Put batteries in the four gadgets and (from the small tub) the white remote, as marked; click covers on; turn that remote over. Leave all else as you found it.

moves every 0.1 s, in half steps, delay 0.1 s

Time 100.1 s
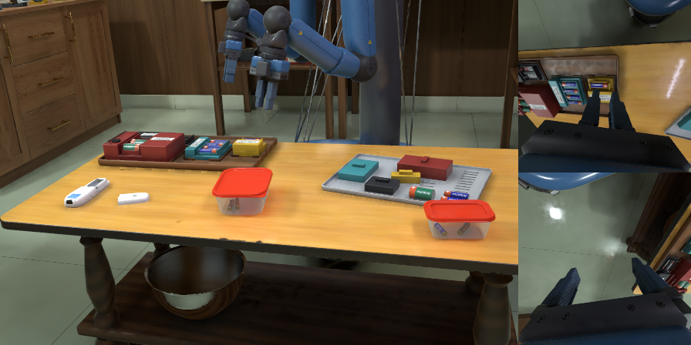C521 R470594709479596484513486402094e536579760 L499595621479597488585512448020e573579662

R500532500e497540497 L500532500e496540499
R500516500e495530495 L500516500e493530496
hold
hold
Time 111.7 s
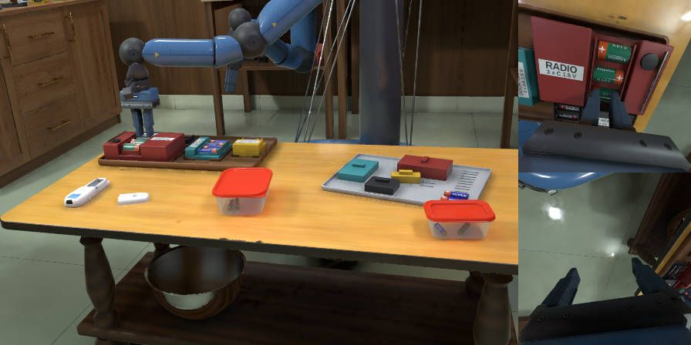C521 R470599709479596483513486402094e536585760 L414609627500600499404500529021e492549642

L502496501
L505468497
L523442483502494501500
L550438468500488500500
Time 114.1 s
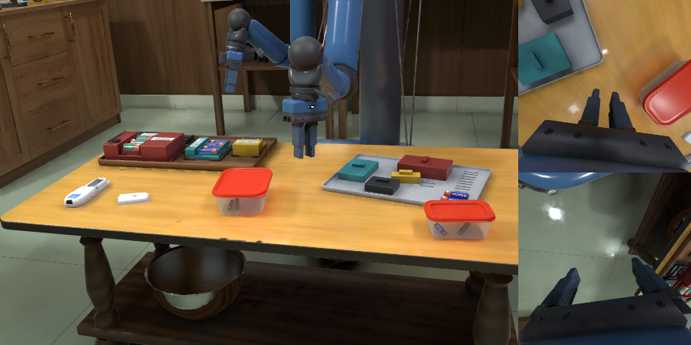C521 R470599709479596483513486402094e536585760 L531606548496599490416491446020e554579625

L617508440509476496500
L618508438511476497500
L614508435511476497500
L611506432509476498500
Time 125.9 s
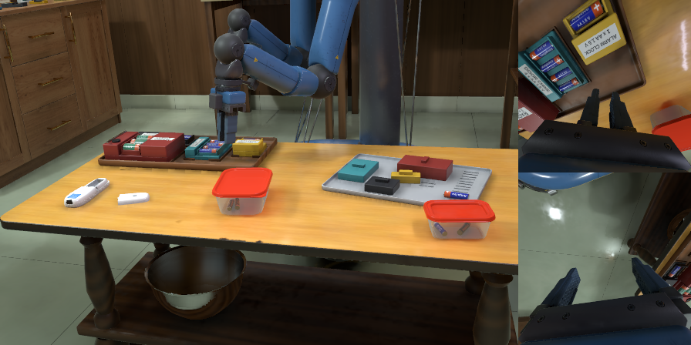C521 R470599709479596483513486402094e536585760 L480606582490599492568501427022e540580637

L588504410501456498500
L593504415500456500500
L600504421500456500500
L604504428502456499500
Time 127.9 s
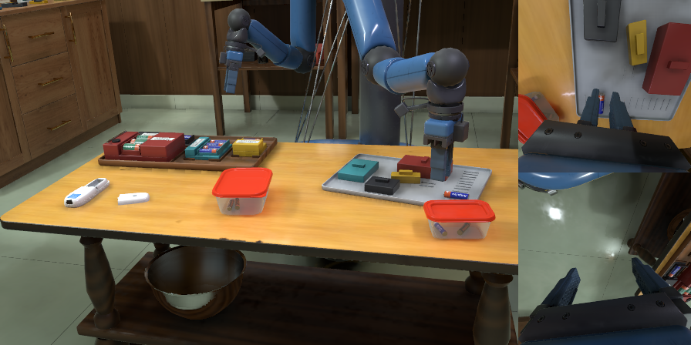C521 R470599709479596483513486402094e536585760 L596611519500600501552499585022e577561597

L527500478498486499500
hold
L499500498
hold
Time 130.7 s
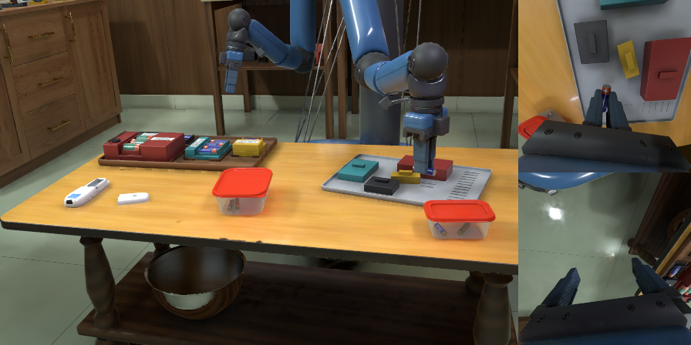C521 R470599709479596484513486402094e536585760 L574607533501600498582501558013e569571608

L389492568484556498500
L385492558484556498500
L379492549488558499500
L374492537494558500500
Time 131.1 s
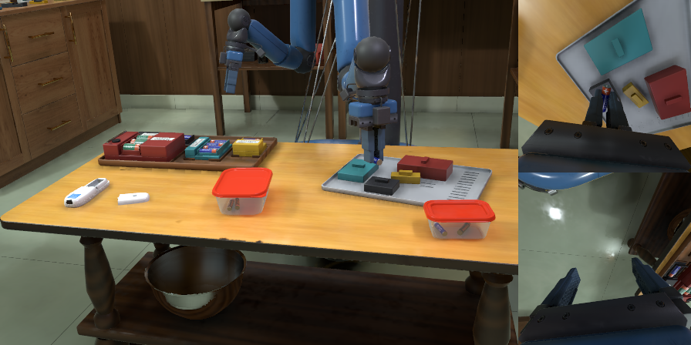C521 R470599709479596484513486402094e536585760 L549605545499599487598504518013e560579624

L374492529496556499500
L374492531496552499500
L376492539496550499500
L378492546496548501500
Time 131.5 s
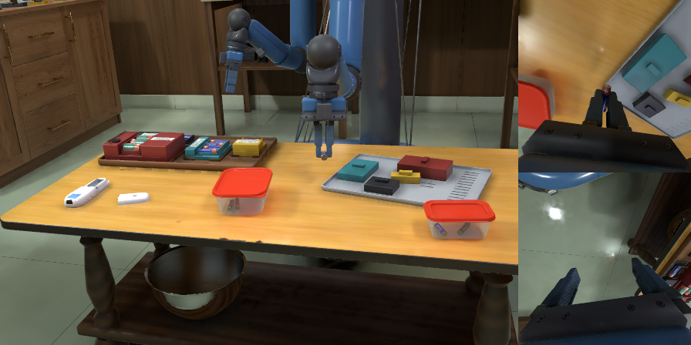C521 R470599709479596484513486402094e536585760 L525604551496599485599502484013e553580628

L381492551498548501500
L385494558498546499500
L389494566498546499500
L394496573498544501500
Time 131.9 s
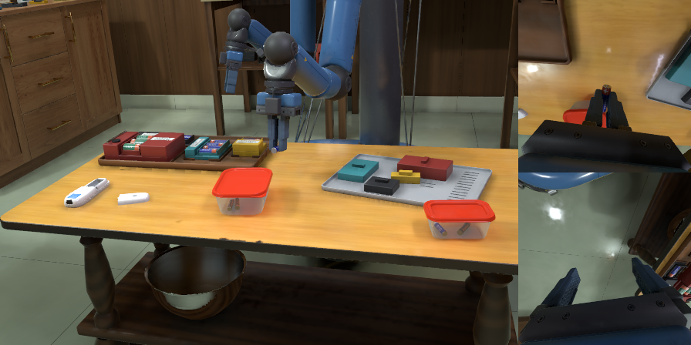C521 R470599709479596484513486402094e536585760 L500602564491598485587501451013e546580632

L398496579498544501500
L405496586498546499500
L409496592498546499500
L415496595498546501500
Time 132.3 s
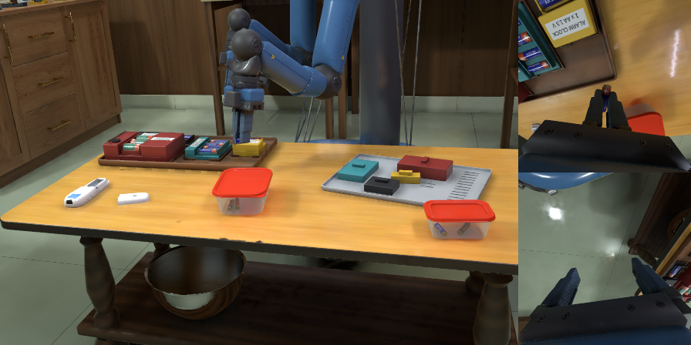C521 R470599709479596484513486402094e536585760 L479602583487598487566499425013e541580637

L421496601498548501500
L428496607498550499500
L433496611498552499500
L435494611498554499500
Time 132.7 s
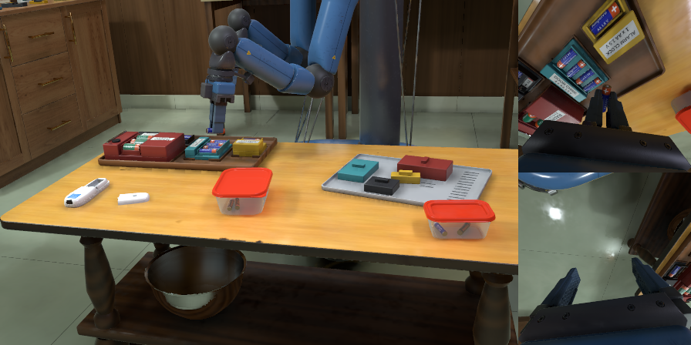C521 R470599709479596484513486402094e536585760 L463601606483598490533497406013e537580643

L436494609498556499500
L425494602497556495500
L414498591498554491500
L413510578503550482500
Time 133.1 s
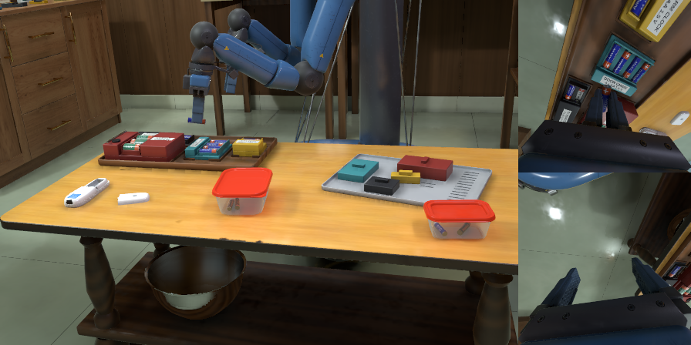C521 R470599709479596484513486402094e536585760 L445600630485599496487494401013e526577648

L423526564505544474500
L453542535504526478500
L485550510502508486500
L500534500
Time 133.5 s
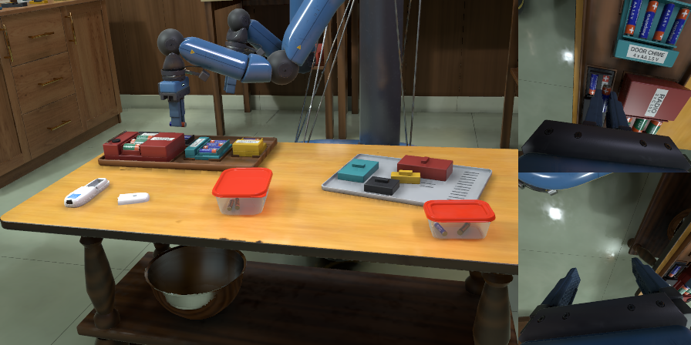C521 R470599709479596483513486402094e536585760 L436608637499600500470500404013e513570649

L501510498
hold
hold
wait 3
L502512499502500501500
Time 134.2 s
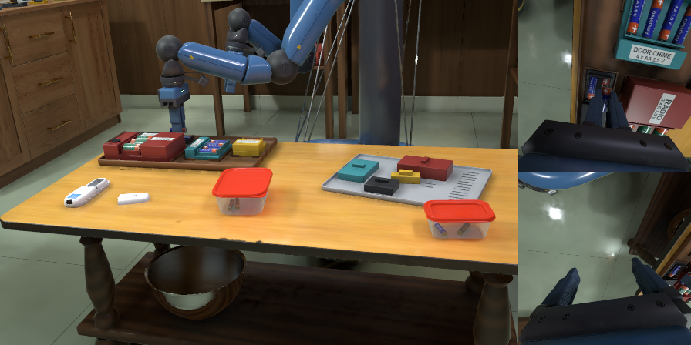C521 R470599709479596483513486402094e536585760 L436610637500600500471500404013e513570649

L505524497
L503526497
L500520500500502500510
L500510500499502502503
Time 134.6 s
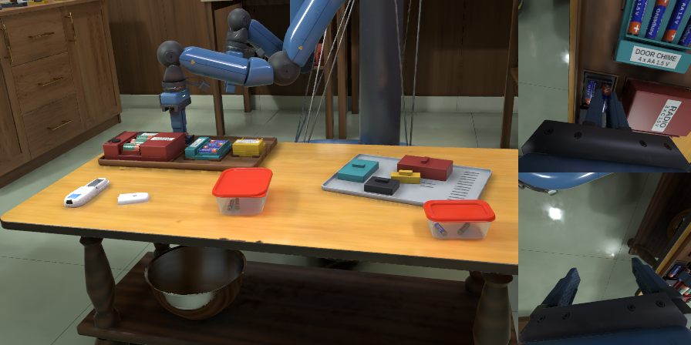C521 R470599709479596483513486402094e536585760 L437614637499600501471501404013e515571649

hold
hold
hold
hold
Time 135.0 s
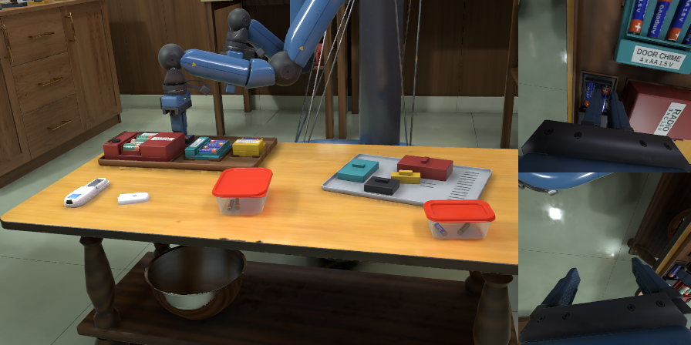C521 R470599709479596483513486402094e536585760 L437615637499600501470500405016e515571649

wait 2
L499492502
L499484502
L500480500
L501482498
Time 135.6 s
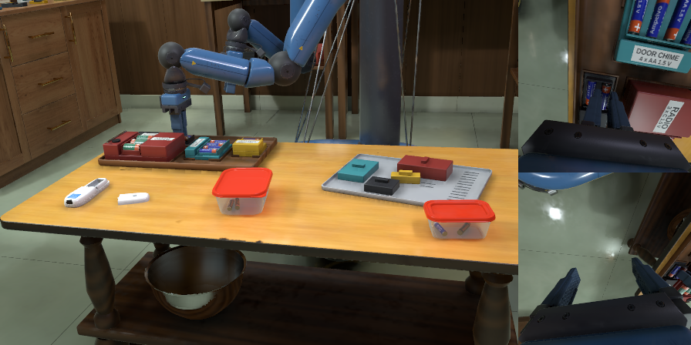C521 R470599709479596483513486402094e536585760 L437612637499600500470500405016e515571649

L497490489501500498500
L493498480499500496500
L496508484
L497514495
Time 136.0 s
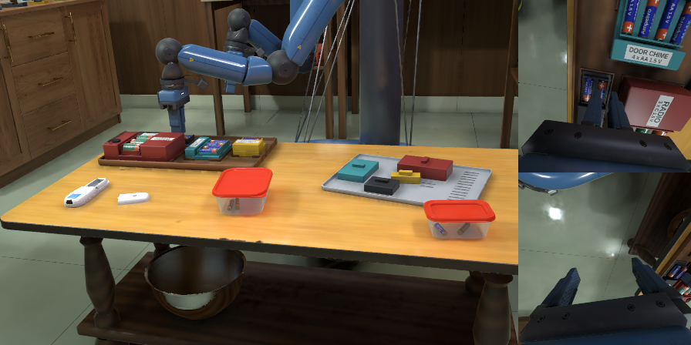C521 R470599709479596483513486402094e536585760 L436612634501600500470500405016e513570647

L500520500
L500522500
L500524500
L500530500
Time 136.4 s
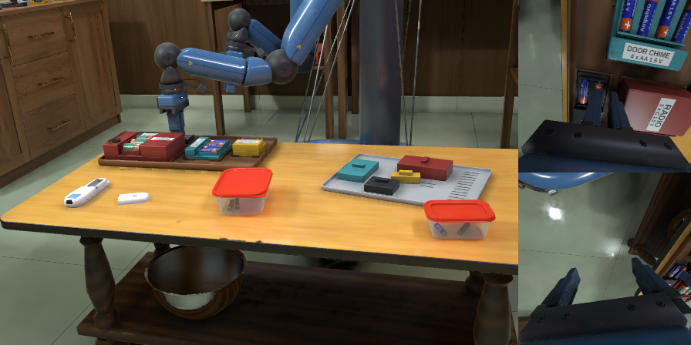C521 R470599709479596483513486402094e536585760 L436615634500600500470500405016e513570647

hold
hold
hold
L502490499
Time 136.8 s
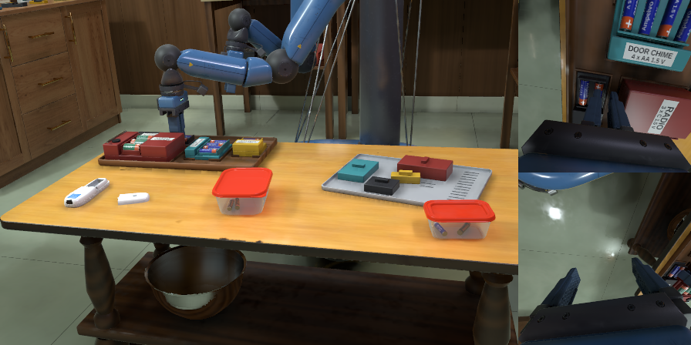C521 R470599709479596483513486402094e536585760 L436615634500600501470501405016e513570647

L502458499499498502500
L498432499498498506500
L500430500498500508500
L502458501
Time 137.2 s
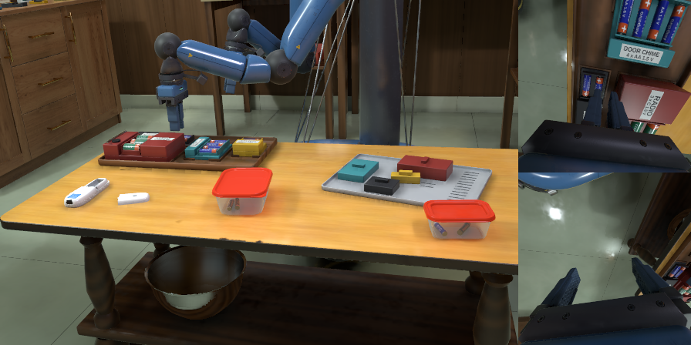C521 R470599709479596483513486402094e536585760 L436603634497600500470499404016e512569647

L500488500
hold
hold
hold
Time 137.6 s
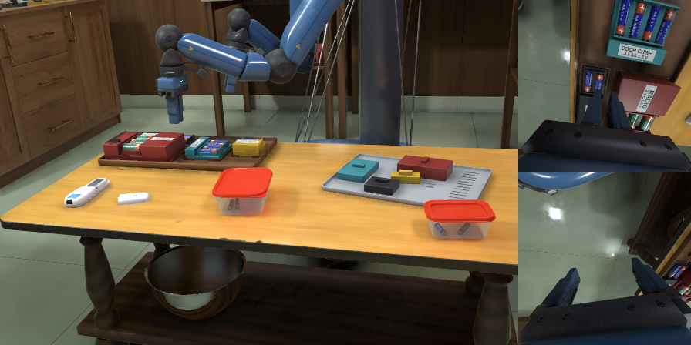C521 R470599709479596483513486402094e536585760 L436602634497600500470499404016e512569647

B500499504
B501497510
B502494517
B503492523
B504490530
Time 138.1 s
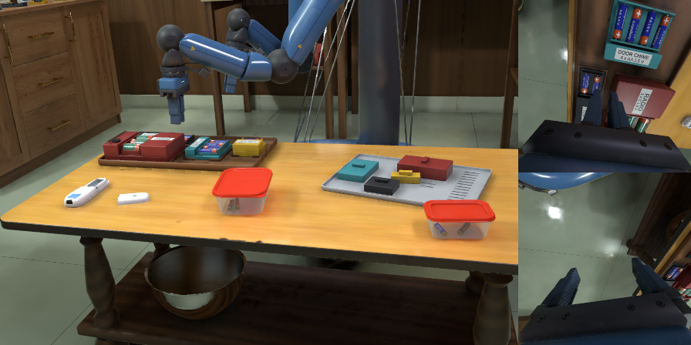C521 R469599706480596483517486402094e532585760 L438602630497600500474499403016e514569646

B505488536
B506486542
B506485548
B507483554
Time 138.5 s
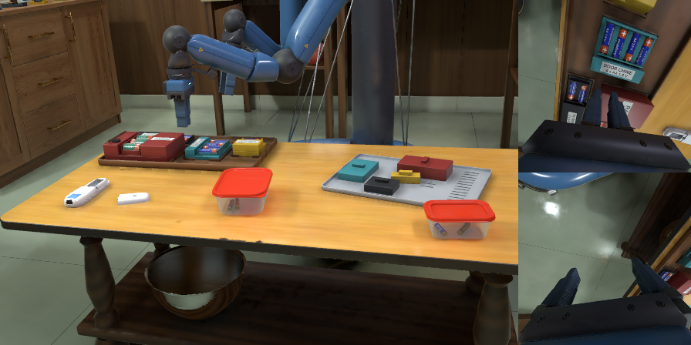C521 R467599698482596480530486406094e523585760 L446602619497600499487499401016e519569645

B508481559
B509479563
B509478568
B510477572
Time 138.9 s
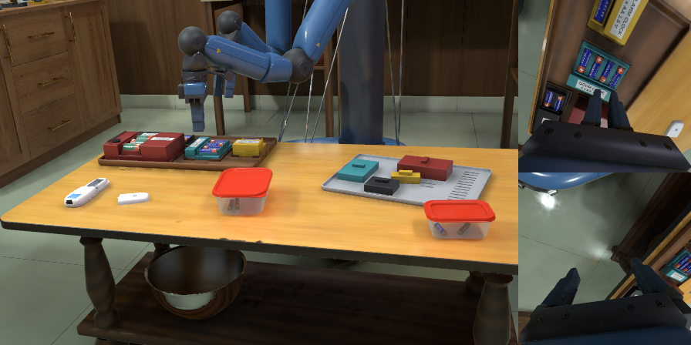C521 R466599687486596477548486413094e508585758 L460602604497600499507499400016e527569644

B510476575
B511475578
B511475580
B511474581
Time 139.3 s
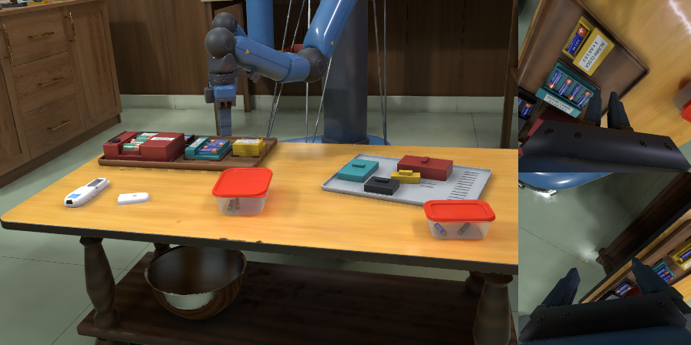C521 R467599672492596474567486427094e492585751 L482602591497600498530499405016e537569645

B511474582
B512474584
B512474584
B512473582
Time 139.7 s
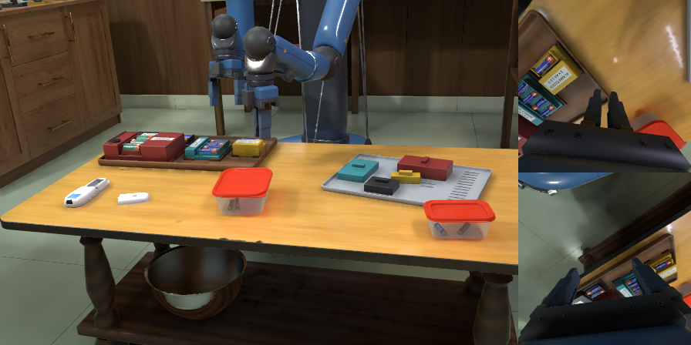C521 R472599659498596473581486444094e477585740 L504602583498600497551499414016e547569649

B511474581
B511474580
B511475578
B510476575
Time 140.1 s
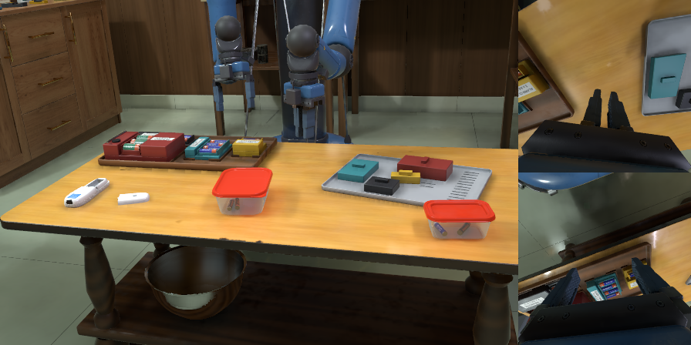C521 R481599645505596474594486468094e465585726 L533602581498600497572499431016e555569655

B510478572
B509479568
B509480563
B508481559
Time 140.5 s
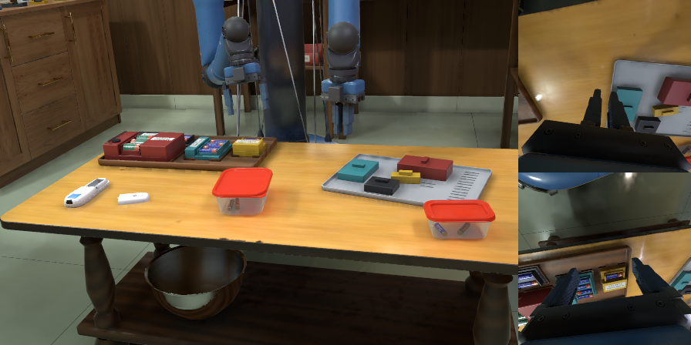C521 R490599637510596475598486486094e458585712 L553602583499600497584499446016e561569661

B507482553
B506484548
B505487542
B504489536
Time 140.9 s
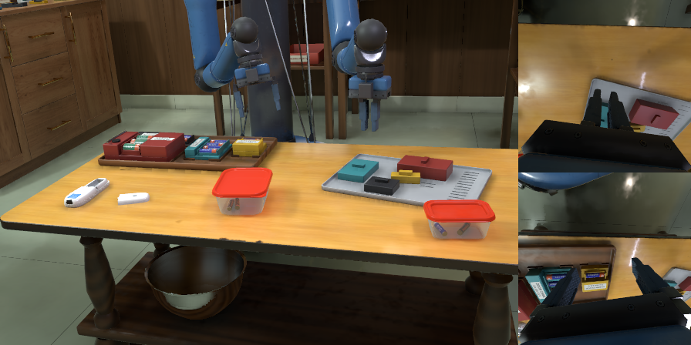C521 R498599631514596477599486502094e455585701 L569602589500600497591499460016e565569667

B503490530
B503492523
B502495516
B501497509
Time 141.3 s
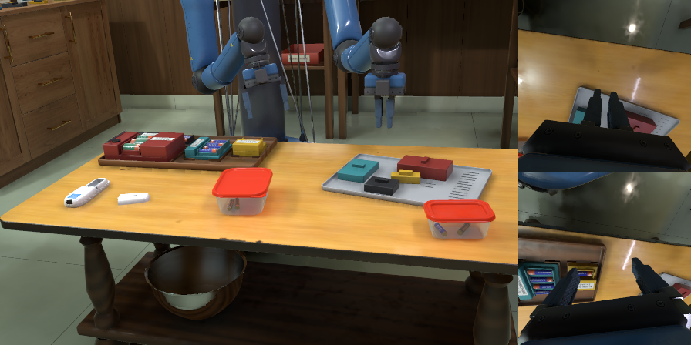C521 R503599629516596479598486511094e454585696 L577602593500600497595499468016e566569670

hold
hold
hold
hold
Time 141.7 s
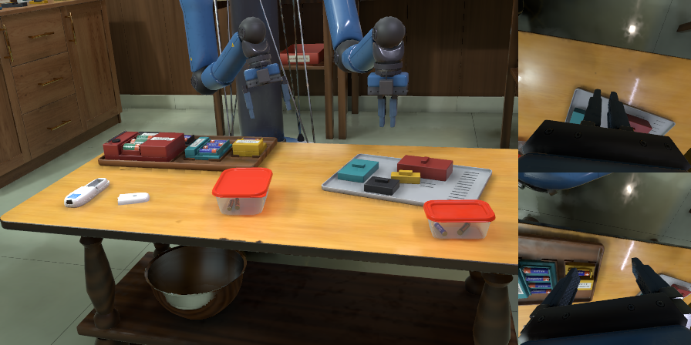C521 R504599629516596479598486511094e454585696 L578602593500600497595499468016e566569670

R472500482499504502468
R440502461499506502500
R412504443499508504500
R394506432498512506500
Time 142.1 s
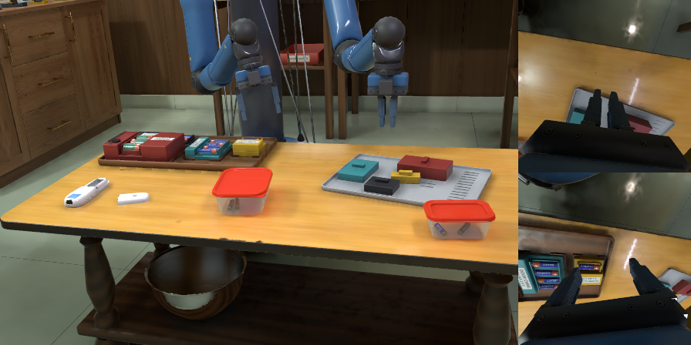C521 R492600622514597478599488507071e454585695 L578602593500600497595499468016e566569670

R387504428498514506500
R387504428498512508500
R387504428500512508500
R385504426502514509500
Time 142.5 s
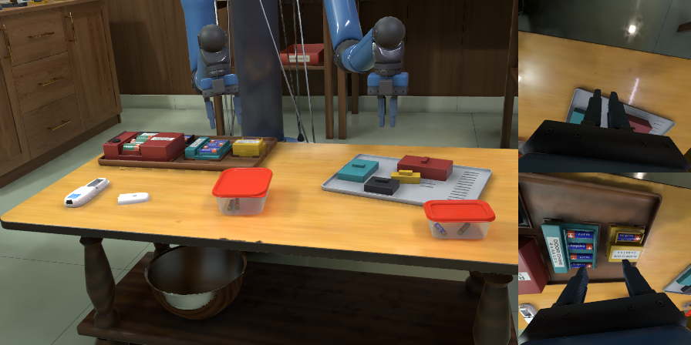C521 R467601606508597477600491498062e454585688 L578602593500600497595499468016e566569670

R385506426504514509500
R387506427506512508500
R387508427509512506500
R387510428513512506500
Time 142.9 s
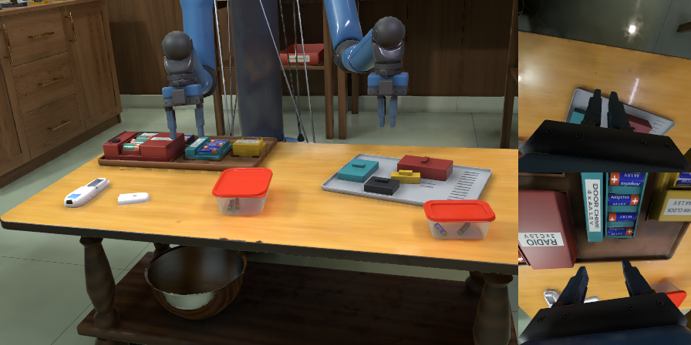C521 R439603588501598483599497487062e450582672 L578602593500600497595499468016e566569670

R389514429516512502500
R389516427518512501500
R389518427514512502500
R390518429510512503500
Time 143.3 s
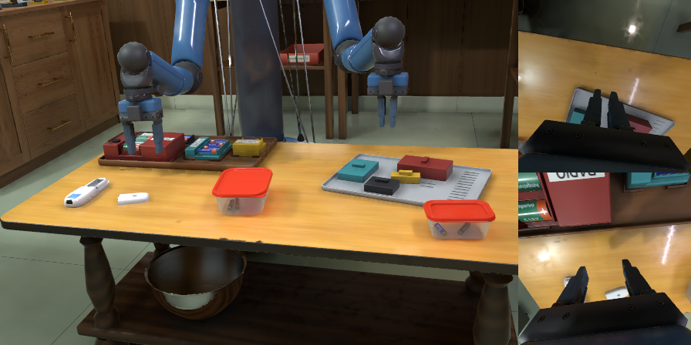C521 R418607575500600494598499480062e440572652 L578602593500600497595499468016e566569670

R394518432508512502500
R400518434506512500500
R418514443504510499500
R437508456502506501500
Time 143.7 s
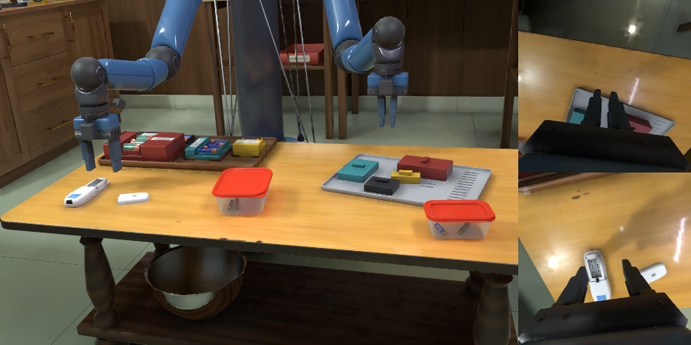C521 R395611560501600500596499471062e427556635 L578602593500600497595499468016e566569670

R464504474
R489500489499502502500
hold
hold
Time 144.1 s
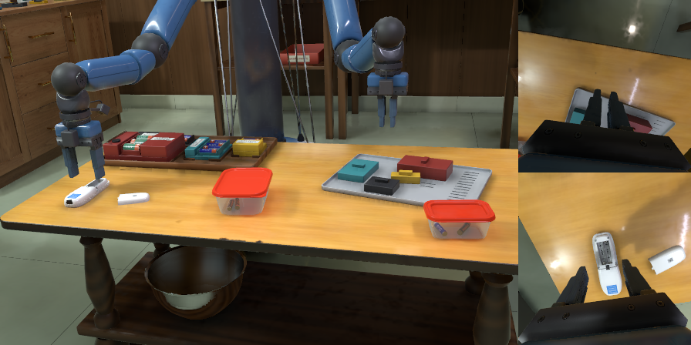C521 R392612558500600500595500470062e424550631 L578602593500600497595499468016e566569670

hold
hold
hold
R502520499500498500500
R505542495
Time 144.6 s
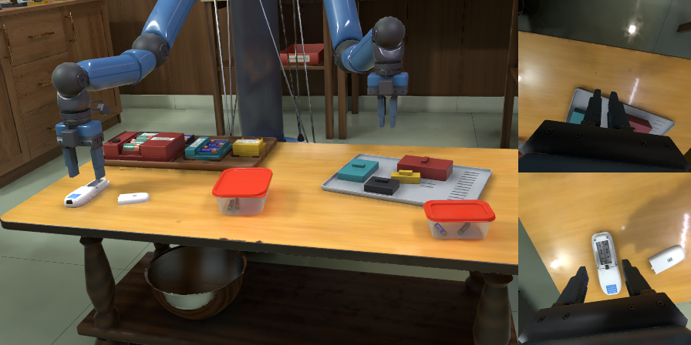C521 R392613558500600500595500470062e424550631 L578602593500600497595499468016e566569670

R505542495498498499500
R502530499
R500518500500500500500
R500506500
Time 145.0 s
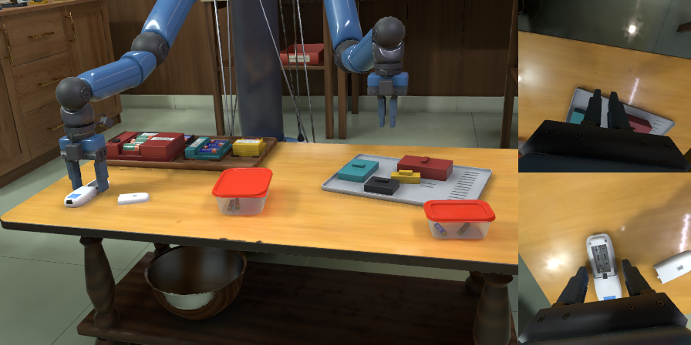C521 R393621557500600500596500471062e424549630 L578602593500600497595499468016e566569670

hold
R500498500500500500460
R500498500500500500460
R500498500500500500460
hold
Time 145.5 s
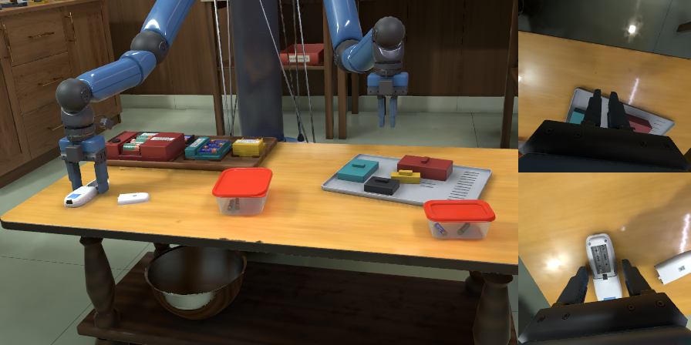C521 R393621557500600500596500471048e424549630 L578602593500600497595499468016e566569670

R500500500500500500460
R500500500500500500490
R499500502500500500490
R499500502500500500490
R500500500
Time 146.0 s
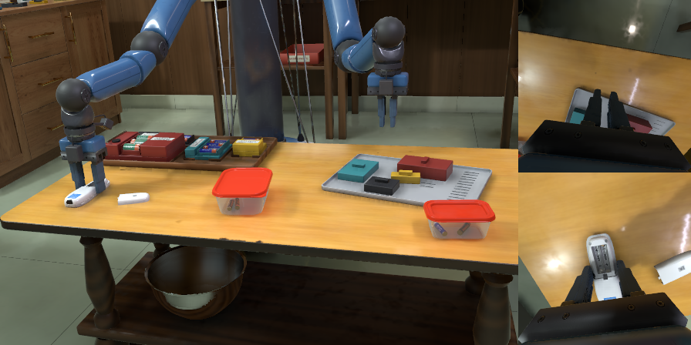C521 R393621557500600500596500471044e424549630 L578602593500600497595499468016e566569670

hold
hold
hold
hold
R500478500
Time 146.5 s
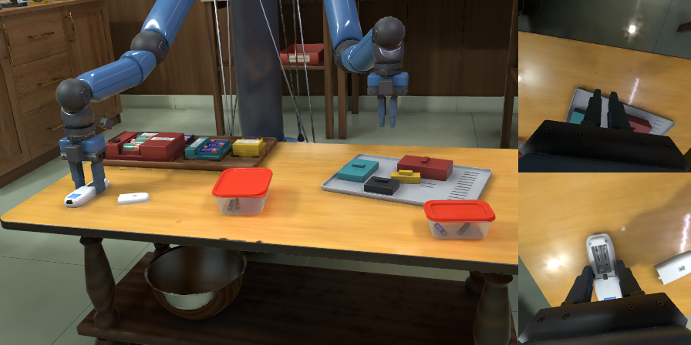C521 R393621557500600500596500471044e424549630 L578602593500600497595499468016e566569670

R500456500
R500434500
R499422502
R500430500
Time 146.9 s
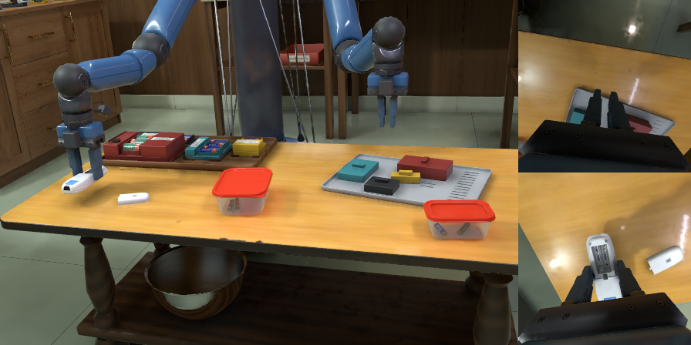C521 R393608557500600500596500471044e425551631 L578602593500600497595499468016e566569670

R500450500
R500474500
hold
hold
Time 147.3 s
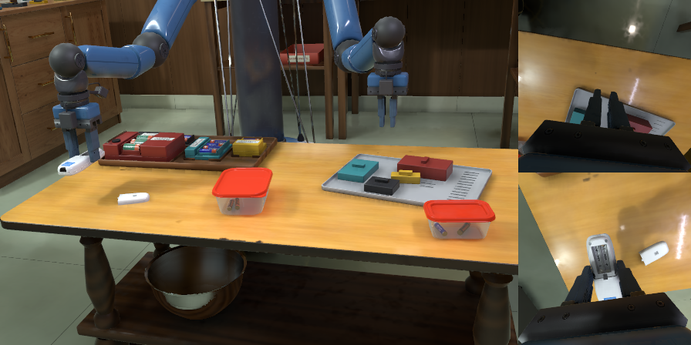C521 R393601557500600500596500471044e424550631 L578602593500600497595499468016e566569670

hold
B500503496
B499507489
B498513481
B497518473
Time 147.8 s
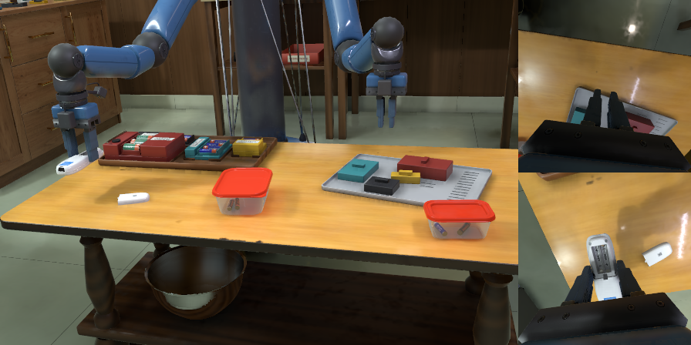C521 R390601562500600500595500468044e424550634 L576602592500600497594499465016e567569669

B496523465
B496527458
B496531452
B495535446
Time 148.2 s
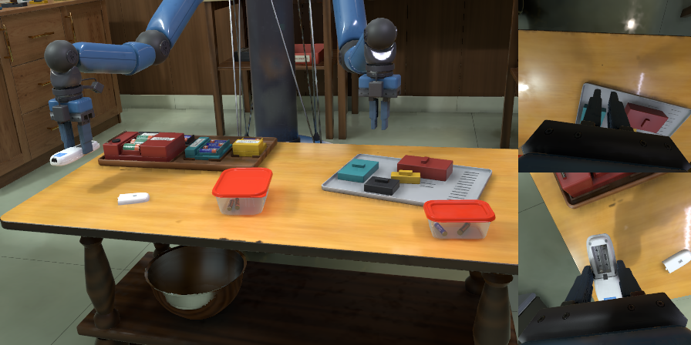C521 R380601584500600500589500454044e424550648 L568602587500600497588499452016e570569665

B495539440
B495543435
B495546430
B495548426
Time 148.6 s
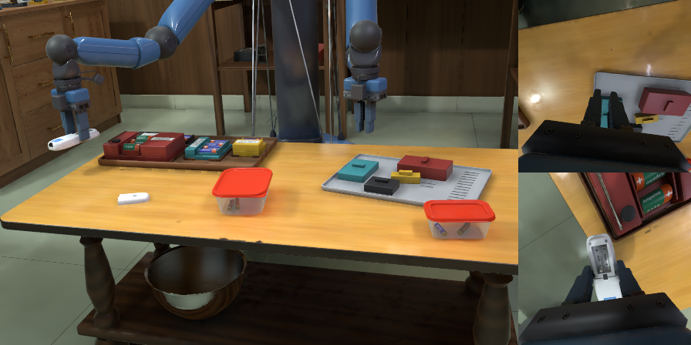C521 R373601613500600500580500440044e427550671 L558602582499600497578499437016e574569658

B495550423
B495552421
B494553419
B494553418
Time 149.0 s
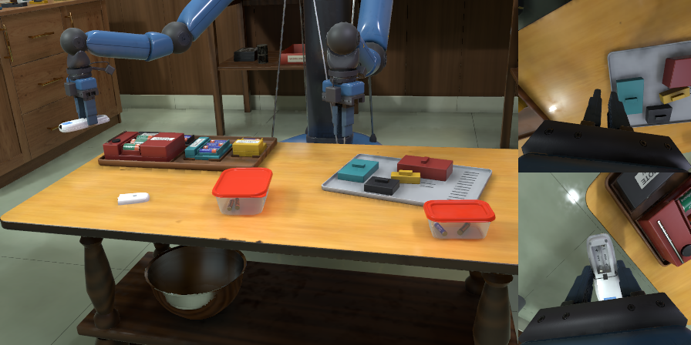C521 R371601659500600500560500420044e438550696 L542602579498600497558499419016e577569649

B495553418
B495553419
B495552421
B494550423
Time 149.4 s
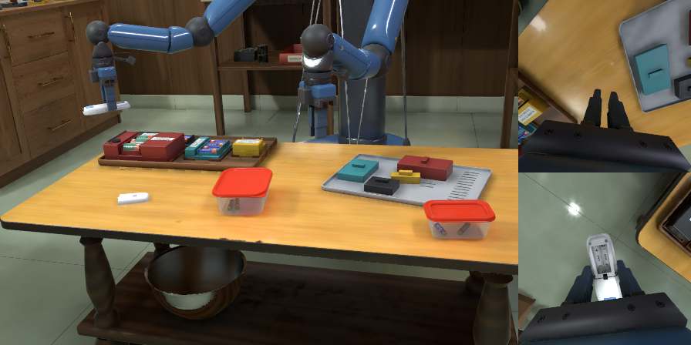C521 R379601694500600500542500409044e454550719 L528602580498600498539499408016e578569639

B494548425
B495546428
B495543433
B495540438
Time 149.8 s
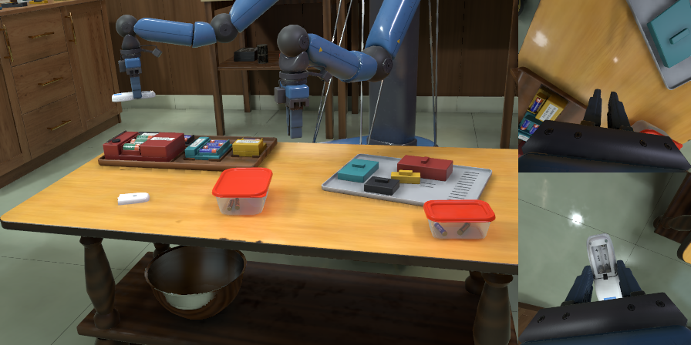C521 R396601732500600500518500402044e473550736 L513602584497600498516499401016e576569631

B495537444
B496533450
B496528457
B497523464
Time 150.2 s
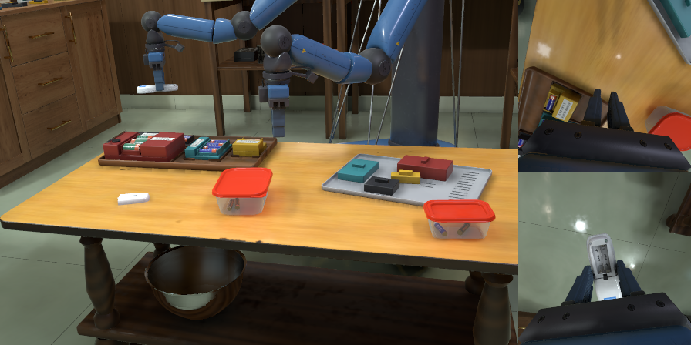C521 R410601750500600500505500400044e489550745 L506602588497600499502499400016e574569625

B497518471
B498513479
B498509487
B499504494
